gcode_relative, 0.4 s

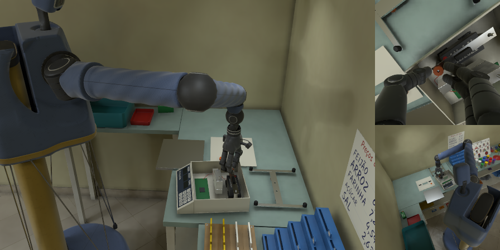R 685 -473 91, 1 0 -100, -90 -44 -1, 24, tips 0 -24 177, 15 22 178, -15 23 178. Base. Camera -79 -1553 1048, 39 78 -49, 89 -45 -1

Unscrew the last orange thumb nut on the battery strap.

G91 G1 X0.6 Y-1.1 Z-0.2 A0.1 B0.1 C-41.9 S23.8
